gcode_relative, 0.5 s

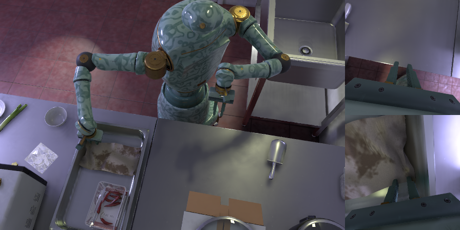R 135 -653 21, -8 -7 -99, -71 -70 11, 23. L 412 -104 160, 31 -32 -89, -71 -71 1, 22. Camera 859 -616 1409, -40 24 -89, 56 83 -3

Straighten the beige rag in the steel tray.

T1 G91 G1 X2.8 Y3.3 Z-2.1 A3.4 B-3.3 C-0.2 S12.1
